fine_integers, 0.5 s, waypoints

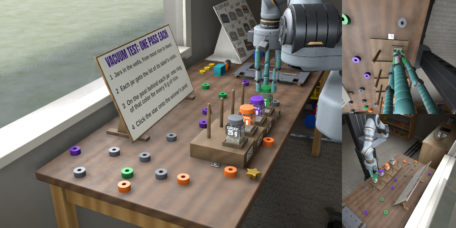R 376 -306 112, 1 0 -100, -69 -72 -1, 40. Base. Camera 71 939 590, 43 -80 -42, -89 -46 -4
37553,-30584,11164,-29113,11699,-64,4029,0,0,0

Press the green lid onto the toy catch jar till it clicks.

37548,-30593,8987,-29143,11688,-99,3157,0,-1,0
